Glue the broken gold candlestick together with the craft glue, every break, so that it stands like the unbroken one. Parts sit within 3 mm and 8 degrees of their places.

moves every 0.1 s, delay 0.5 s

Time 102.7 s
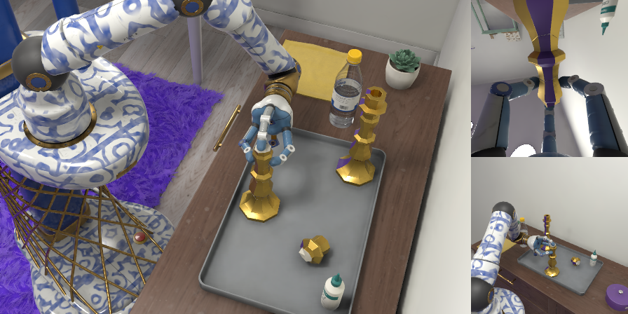C551 R513711423477496403581444483034t500475645i522512646m479512646e475649475

R499500500500500500500
hold
hold
R498501501
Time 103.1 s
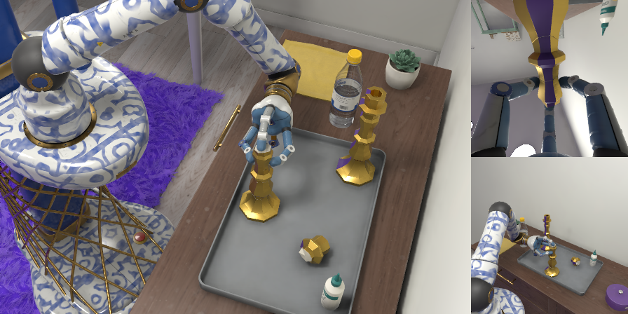C551 R513711423477496403581444484034t500475645i521513646m478512646e475649478

Rt500508497i490492495m508495497
Rt500503499i496496498m504498499
Rt500499500i501500500m499500500
hold
Rt500498500i501501500m498501500
Rt500498500i502501500m498501500
Rt500496500i503502500m497502500
Rt500494500i506503500m495503500
Rt500495501
hold
Rt500498501m498502500
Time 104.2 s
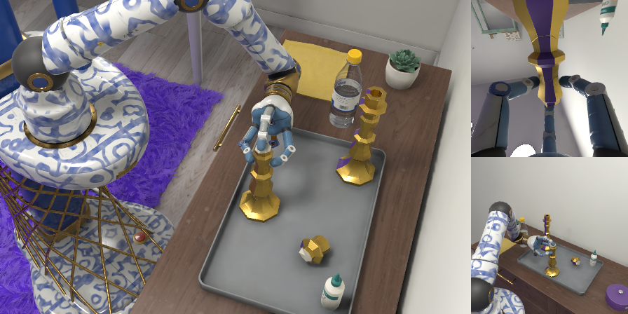C551 R513711423477496403581444484038t500473646i523514647m476513646e474649477

hold
hold
hold
hold
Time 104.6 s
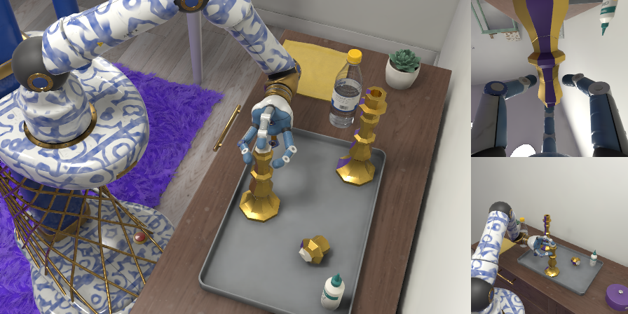C551 R513711423477496403581444484049t500467646i529516647m472516646e474649477

R501501510e504511505
R504500524501499499500e502512519
R505488525502497497500e495500522
R504471515504495495500e487481510
R502455502506492493500
R501445495507491491500
R500441491509490489500
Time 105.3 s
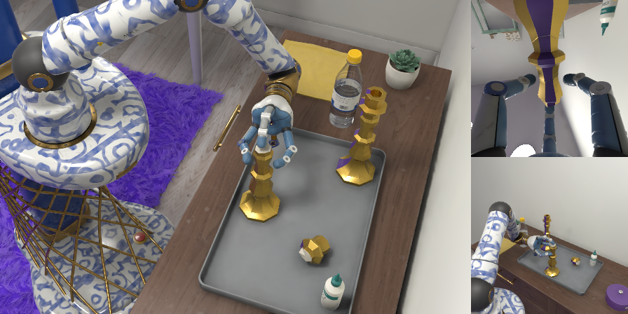C551 R514711424477496403581444483052t500466647i529517647m471517646e474650479

R500440490510489487500
R500440488511489485500
R501442487512489484500
R501447485514490482500
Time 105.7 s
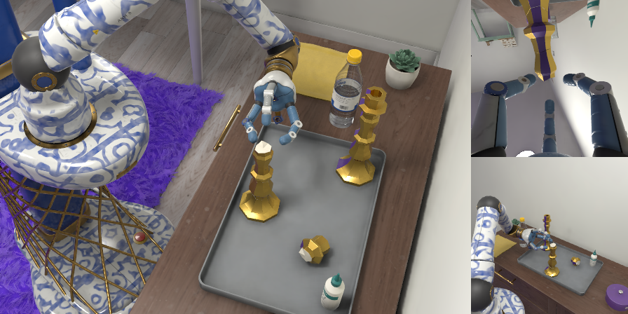C551 R516700431484503401578439486052t500466647i530517647m471517646e467639485

R501454483516490480500
R502465482517491479500
R502476482518492479500
R503489481520494479500
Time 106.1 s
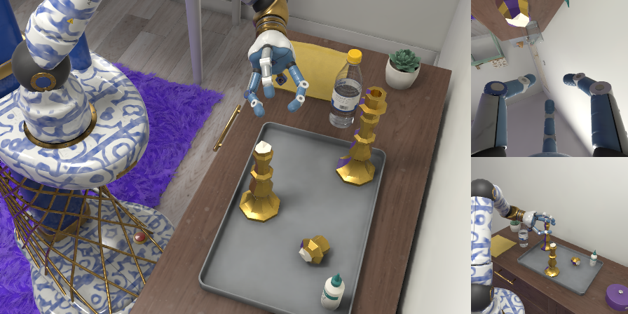C551 R517675426502519402568428488052t500466647i530517647m471517646e446617477

R503502479521496478500
R503517477522498477500
R503530476522499477500
R503541476522501478500
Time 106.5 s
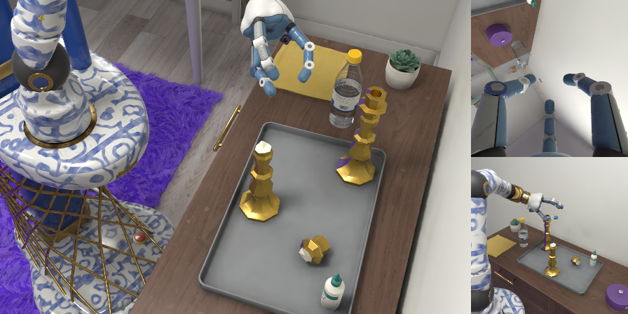C551 R519656418523537410548415477052t500466647i530517647m471517646e424606468

R504550476522502479500
R503553479519503482500
R501550483516504485500
R500548485514504487500
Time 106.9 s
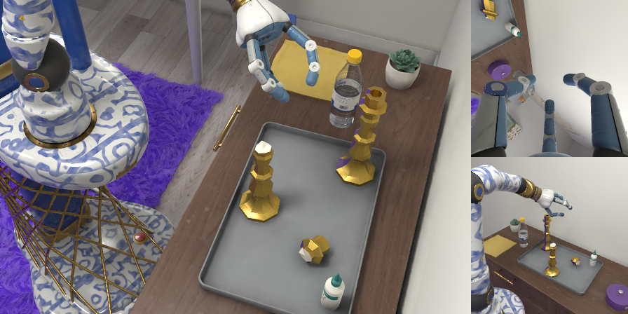C551 R521655411540550423525413457052t500466647i530517647m470517646e412603464

R500549485513505489500e542513476
R500550485512505490500e541516464
R500551483512506488500
R502555483513507485500
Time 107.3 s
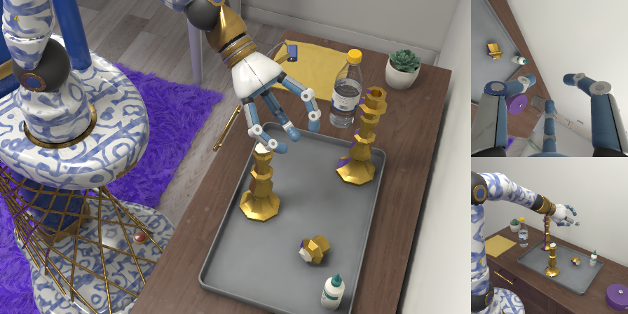C551 R524675400557555440496429430052t500466647i530517647m470517646e413604462

R503558481514508484500
R504559479514509483500
R504558477513510481500
R505556475513512478500
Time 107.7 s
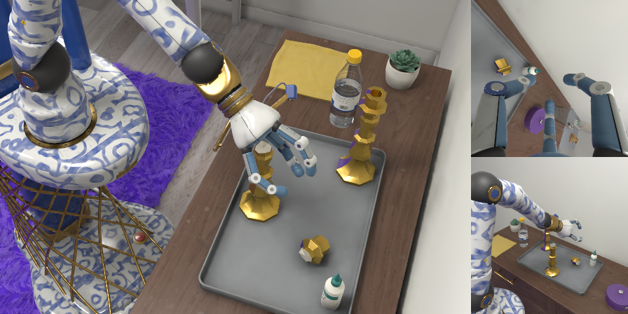C551 R525694393563555446479445419052t500466647i530517647m470517646e424606455

R505548476511512479500
R506534480507509484500
R506521486504506489500
R504512492502504494500
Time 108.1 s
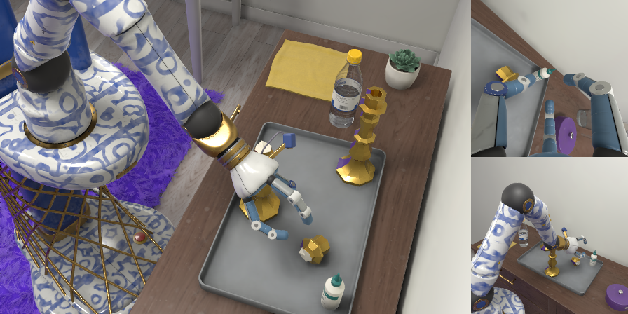C551 R527714386568552448462464414052t500466647i530517647m470517646e436616435

R501507496501502497500
hold
hold
hold
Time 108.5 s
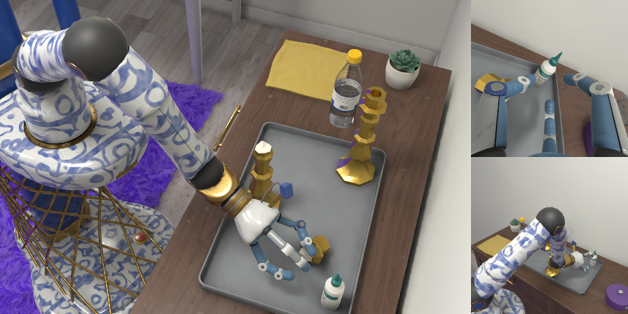C551 R530735375573540444441495419052t500466647i530517647m470517646e444636414

Rt500492500i497499501m503498501
hold
Rt500492500
Rt500492500i496498500m503498501
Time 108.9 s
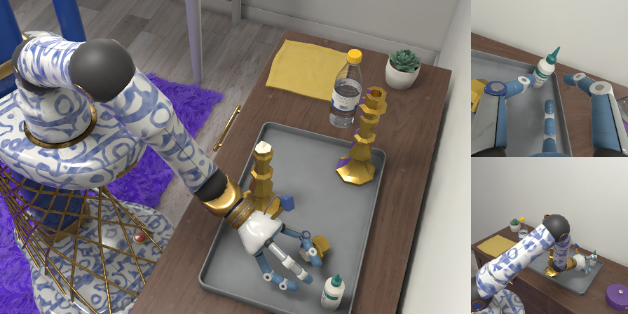C551 R532738372573537443438500421052t500466647i530517647m470517646e446641411

Rt500493500i496497500m503498500
Ri496497500m504498500
Rt500497500i496497500m504497500
Ri495497500m504497500
Ri495497499m505497499
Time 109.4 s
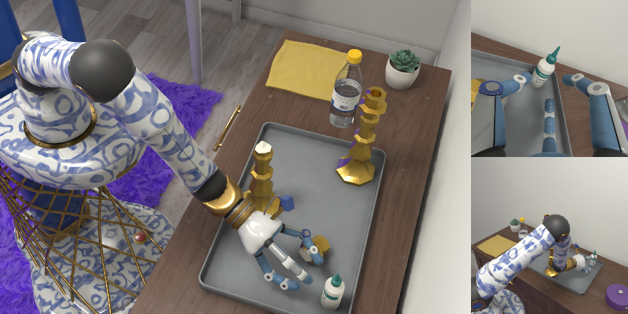C551 R532738372573537443438500421054t500459647i527516648m473516647e446641411

hold
hold
R506505494
R514510488501500500500
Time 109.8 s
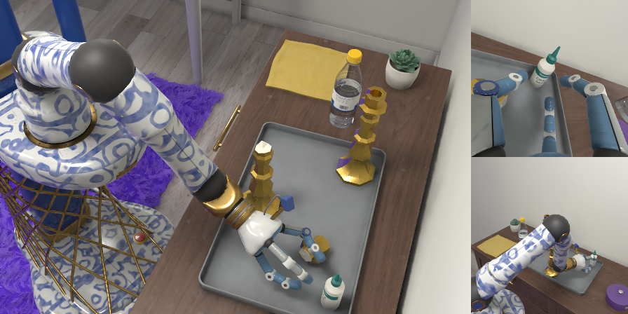C551 R532738372573537443438500421052t500452647i523513648m476514648e446641411

R516512486
R515510488
R513507492
R511506495
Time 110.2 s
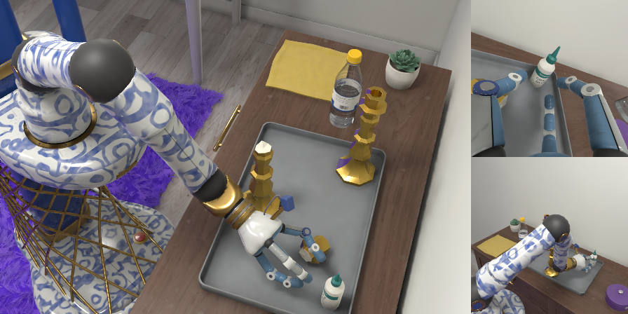C551 R532738372573537443438500421045t500451647i519511647m481511647e446641411

R508504498
R505502501
R502501502
hold
